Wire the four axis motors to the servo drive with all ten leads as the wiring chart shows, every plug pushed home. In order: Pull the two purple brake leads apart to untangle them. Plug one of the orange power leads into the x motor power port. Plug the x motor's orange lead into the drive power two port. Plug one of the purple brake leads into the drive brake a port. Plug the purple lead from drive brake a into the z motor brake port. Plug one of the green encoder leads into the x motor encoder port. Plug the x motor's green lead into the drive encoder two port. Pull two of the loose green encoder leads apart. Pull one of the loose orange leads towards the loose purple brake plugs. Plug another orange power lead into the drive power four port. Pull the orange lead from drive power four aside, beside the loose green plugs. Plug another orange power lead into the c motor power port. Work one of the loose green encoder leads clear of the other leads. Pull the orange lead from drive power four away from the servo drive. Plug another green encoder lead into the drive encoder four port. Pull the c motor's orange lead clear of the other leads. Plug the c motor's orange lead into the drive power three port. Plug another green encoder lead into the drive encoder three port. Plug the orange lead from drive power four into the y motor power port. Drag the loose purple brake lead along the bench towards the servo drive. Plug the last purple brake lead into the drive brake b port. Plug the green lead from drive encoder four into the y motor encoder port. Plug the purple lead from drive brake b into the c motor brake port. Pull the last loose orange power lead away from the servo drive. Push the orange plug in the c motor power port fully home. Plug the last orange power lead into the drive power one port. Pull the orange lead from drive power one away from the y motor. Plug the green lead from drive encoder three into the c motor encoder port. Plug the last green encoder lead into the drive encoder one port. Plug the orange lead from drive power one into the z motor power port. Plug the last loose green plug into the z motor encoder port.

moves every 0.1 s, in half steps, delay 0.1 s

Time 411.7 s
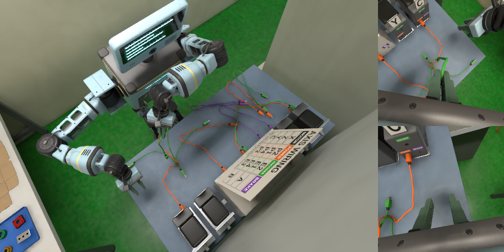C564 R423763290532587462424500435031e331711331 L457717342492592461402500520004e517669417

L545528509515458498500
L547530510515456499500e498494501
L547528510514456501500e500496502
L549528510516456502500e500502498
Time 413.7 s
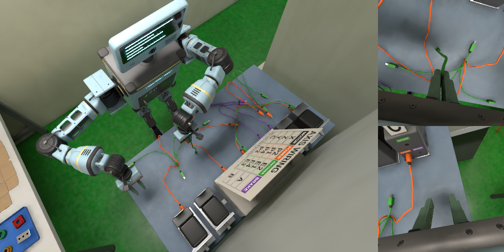C564 R424762290532587462424500435031e331710331 L483750350506600494423501436004e523679415

L481548526
L481544528
L481544528498500500500
L481548528
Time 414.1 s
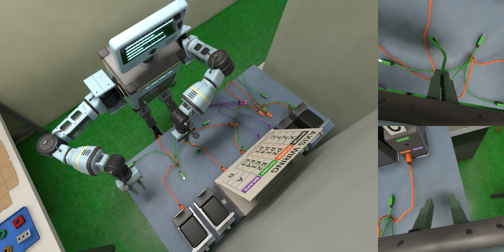C564 R423762290532587462424500435031e331711331 L478761356506600493423501436004e524682414

L481546528
L481546528499500498500e494506492
L480546530e490506491
L480544530e494510492
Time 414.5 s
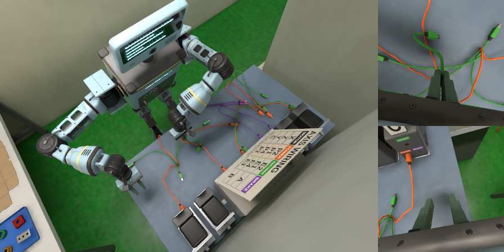C564 R424762290532587462424500435031e331711331 L474771362508599492423501436004e523684413

L480544532498500500500e492514490
L480542530e488512489
L480542530499500498500
L481536526
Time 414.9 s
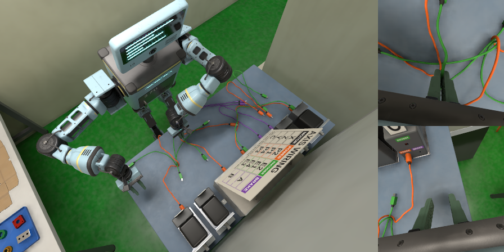C564 R424763290532587462424500435031e331711331 L470781369508599491423500436004e521687411

L487530519
L491518512498500500500
L496508507
hold
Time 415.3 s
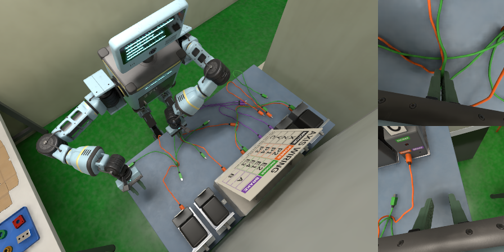C564 R424763290532587462424500435031e331711331 L467786373509599490423500436004e519689408

L500500500
hold
L500500500500500500521
hold
hold
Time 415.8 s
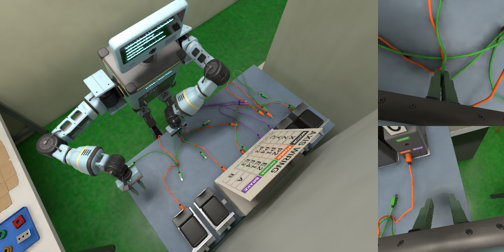C564 R424763290532587462424500435031e331711331 L467786373509599490423500436014e519689408

hold
hold
hold
L500500500500500500505
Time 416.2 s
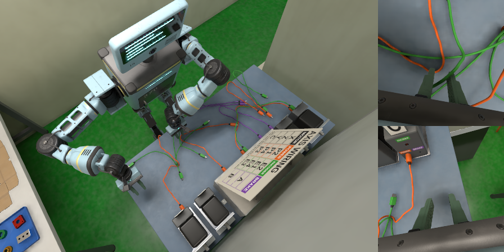C564 R424763290532587462424500435031e331711331 L467786373509599490423500436025e519689408

L500496500
L500490500
L500474500
L500460498
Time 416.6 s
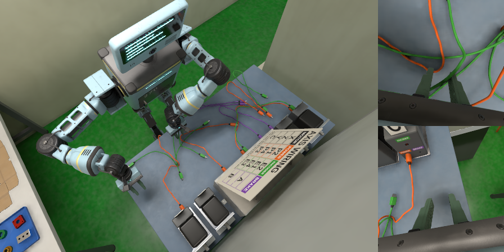C564 R424763290532587462424500435031e331711331 L467785373509599490423501436030e520688409

L513458489497500497500
L530468477493500494500e507474514
L554490456484500488500e500480508
L577512439478500480500
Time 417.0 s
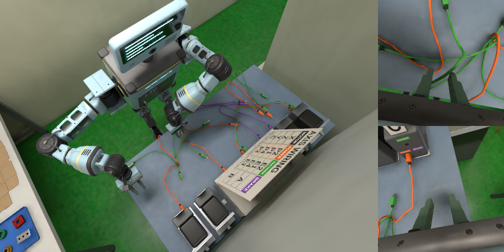C564 R424762290532587462424500435031e331710331 L472777369512598486423500436030e521682412

L589526429473500477500
L592528428471500476500e501514494
L582532436478500480500e500518492
Re500498500 L566534448485500486500
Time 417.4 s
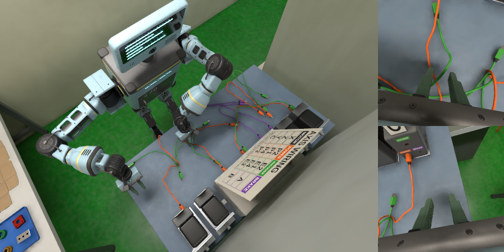C564 R424763290532587462424500435031e331710331 L488782356527591469423500436030e521684411

L541530467491500494500e511532497
L521518482495500497500e515532499
L507516496e507522498
Le502502500
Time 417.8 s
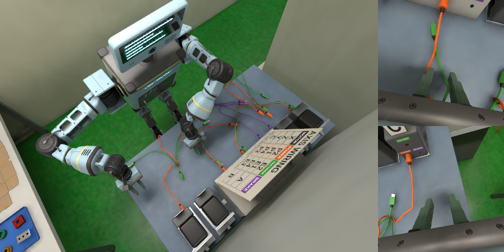C564 R424763290532587462424500435031e331710331 L498788348532587463424501436030e523691410

hold
hold
L505502497501494502489
L510506494505486505500
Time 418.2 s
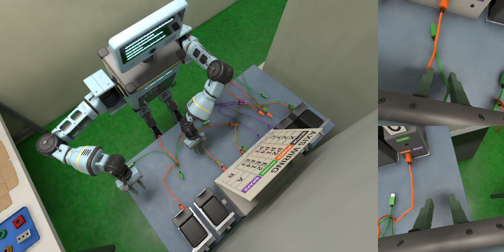C564 R423763290532587462424500435031e331710331 L499788348533587463424501435030e523692410

L517510490508474508500
L522514485510464511500
L525518483509460513500
L523520483509462513500
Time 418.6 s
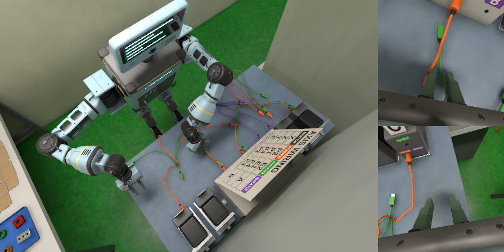C564 R423763290532587462424500435031e331711331 L503791345533591475440500420019e523698409

L518522486508472510500
L513524491504482507500e492524492
L507524496
L502522499500498500500
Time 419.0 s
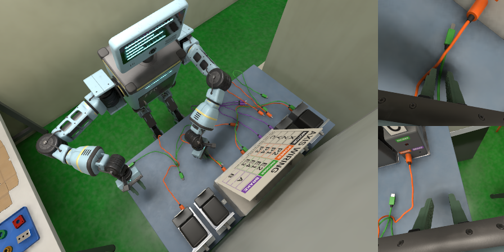C564 R424762290532587462424500435031e331710331 L506796342531594486456501410019e522703407

L500516500
L500508500498500500481e505512503
Le507510504
hold
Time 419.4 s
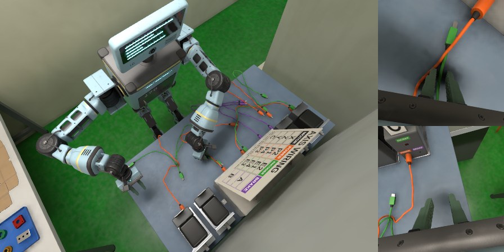C564 R423762290532587462424500435031e331710331 L507798342531594486456501410011e522706407

hold
hold
hold
hold
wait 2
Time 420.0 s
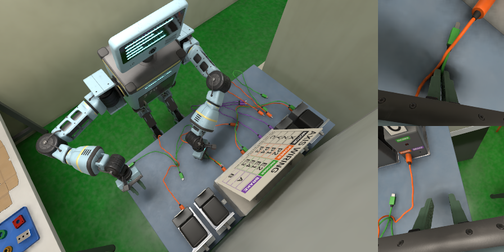C564 R424763290532587462424500435031e331710331 L506798342531594485456501410004e522706407

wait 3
L494500501500504500500
L485498501500508500500
L471498501500516500500
L461496501500522500500
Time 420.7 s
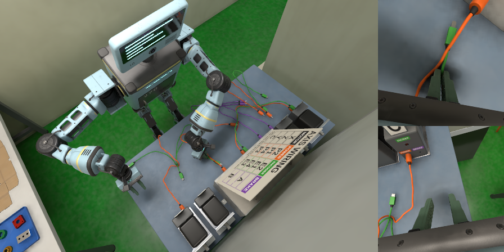C564 R424763290532587462424500435031e331710331 L503798342530594483450501413004e522705407

L455494497500528500500
L454496493502530500500
L453498489502532500500
L454498485500532500500e483498492
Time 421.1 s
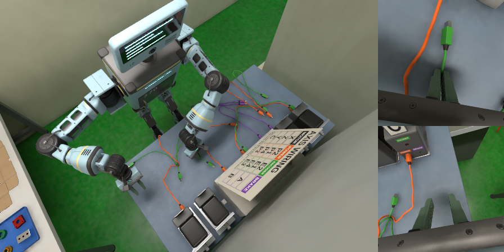C564 R423763290532587462424500435031e331710331 L493797341526594478432501426004e519705406

L457500481500530502500e480500489
L460502478500528502500e487516493
L469506476500524500500e493532494
L477508476500518500522e489528493
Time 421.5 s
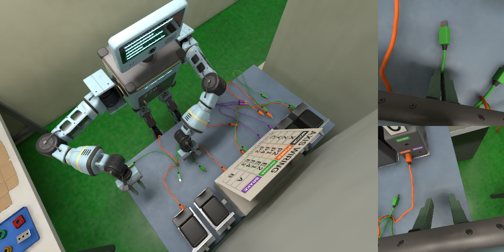C564 R423763290532587462424500435031e331710331 L485797337520594473420501441004e516706404

L488506483500510500500
L495502488498506500500
hold
hold
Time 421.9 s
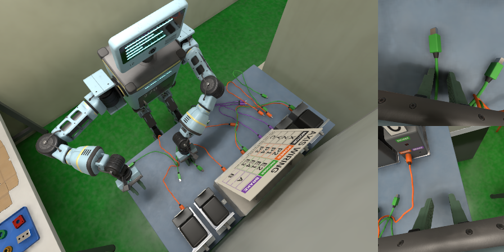C564 R423762290532587462424500435031e331710331 L483799334519594471415501447026e515710403

L500500500
L502496499500500500505
L505486497497500497500
L507472496491500496500
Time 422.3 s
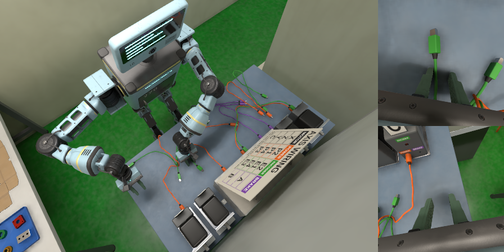C564 R423763290532587462424500435031e331710331 L483798334519594471415501447031e515710403

L510460494487500493500
L512456493488500491500
L508464494489500493500
L505476495493500496500
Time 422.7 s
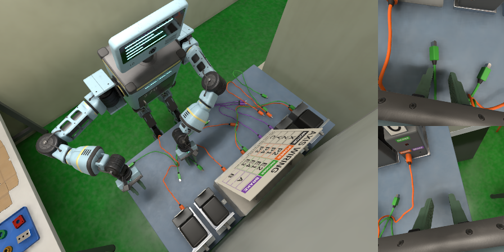C564 R424763290532587462424500435031e331710331 L485789332524589462415500447031e517703404

L503488497
hold
hold
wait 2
L509498496498490500500
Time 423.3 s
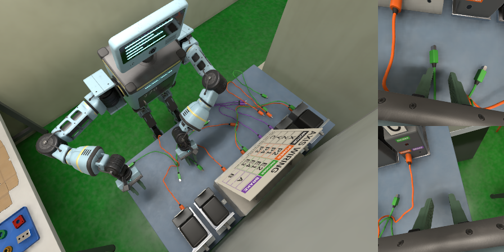C564 R423763290532587462424500435031e331710331 L486787332525589461415501447031e517702405

L520494493497480497500e491496496
L530496489497474497500e485498492
L534500486497472497500
L526508488497480497500
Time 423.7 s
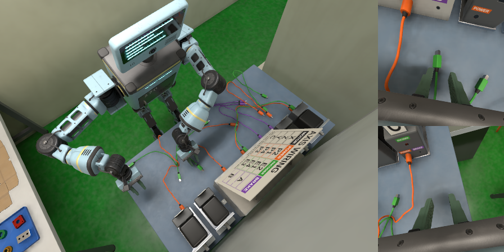C564 R424763290532587462424500435031e331710331 L490787330531588463423500437031e515702404

L514512493499490498500e499524498
L505508497500496500500
hold
L500500500
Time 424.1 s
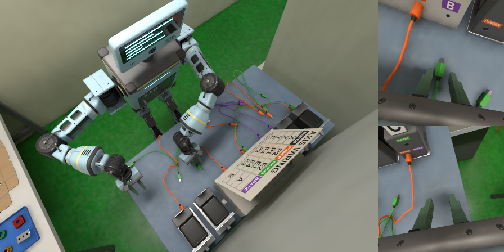C564 R424763290532587462424500435031e331710331 L493788328535587465430501429031e515706403

hold
hold
L502506499495500495500
L505514497490498489500e497518497
L505524497487498486500e497534497
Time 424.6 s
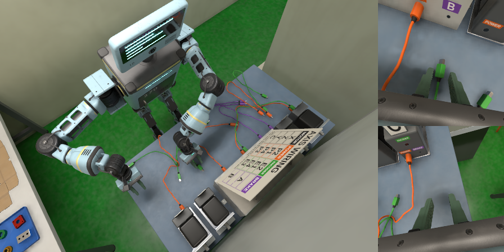C564 R424763290532587462424500435031e331710331 L494790328539584462430501429031e514707403

L505530495485498484500e495544497
L506530493489498487500e494546499
L505528495494498492500e498538501
L505518495497500497500e500526502
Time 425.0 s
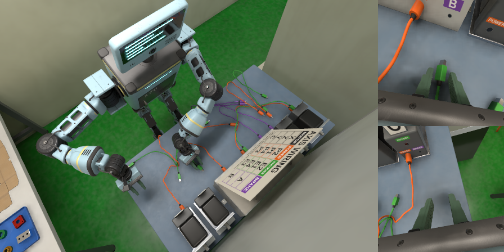C564 R424762290532587462424500435031e331710331 L495796327547577457431501428031e513716403

L502516499e501520502
Le503512503
hold
hold
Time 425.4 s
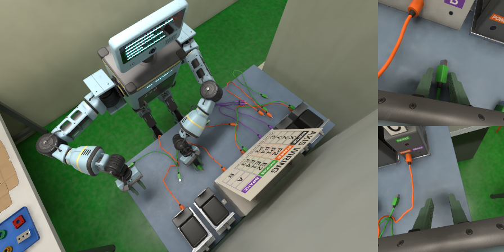C564 R423763290532587462424500435031e331710331 L495798327547577456431501428031e514719403

hold
L500502500500500500469
hold
hold
L502502500
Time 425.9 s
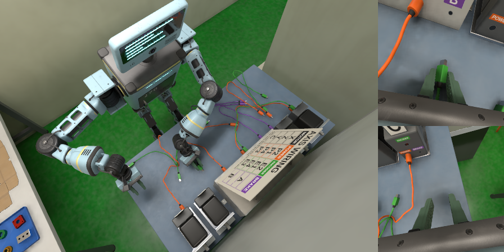C564 R423763290532587462424500435031e331710331 L495798326547577456431501428021e514719403

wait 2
R484502496498506500500 L502484500
R465506493498514500500 L503464503
R441510490495526497500 L510434511505500497500
R423512487493536496500 L519416523512500493500e522434510
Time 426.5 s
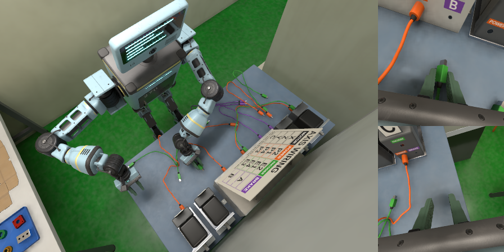C564 R418763289530586459419500441031e327711335 L496793327547577456431501428021e516714404

R415512485493538496500 L532410537519502488500e525424514
R419514486493534496500 L541416549526502486500e526430519
R436512491494524499500 L545438552529502482500e518446517
R454508493496514499500 L543460550530502480500e508460510
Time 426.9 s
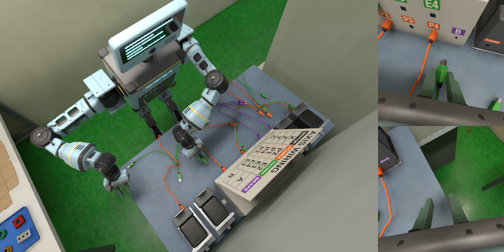C564 R401766285520583447407500464031e318711344 L504774336553578467430518431021e522700408

R479504495498506500500 L540480545528504478500
R492502498 L539492543527504474500
L539496541526506471500
L539496541526506471500
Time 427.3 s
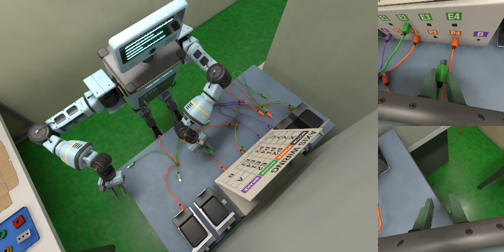C564 R396767285518582446405500468031e317711346 L511770344564574480433541438021e522696408

L541494543522506470500
L542492545520508470500e496484501
L549486551520508468500e501476506
L552482556518508469500e509474513
